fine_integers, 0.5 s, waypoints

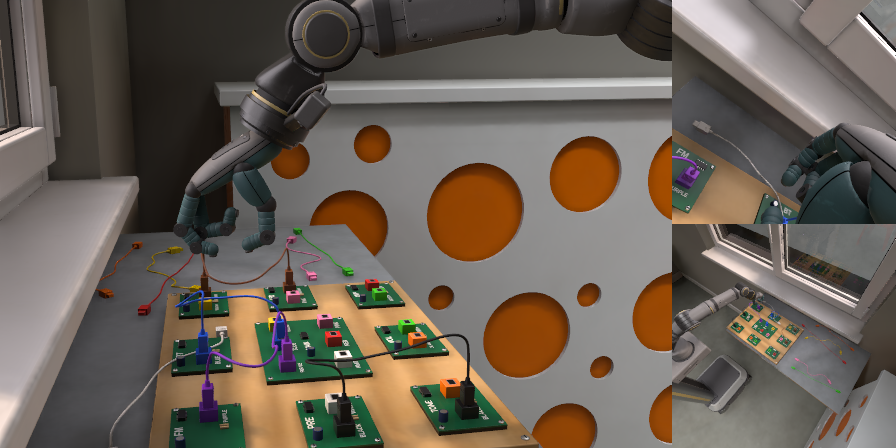R 605 -197 955, -10 7 -99, 97 -23 -11, 12, tips 15 22 91, 15 56 92, 6 36 62. Base. Camera 629 474 1133, -17 -96 -22, -98 18 -1
60546,-19709,95526,-23736,-18767,572,1154,1458,2207,9062,1465,5632,9191,555,3612,6182,0,0,0

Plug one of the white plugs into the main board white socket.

61143,-32316,94946,-23686,-24663,5496,1168,1450,2190,9063,1467,5638,9187,554,3641,6179,3,23,0
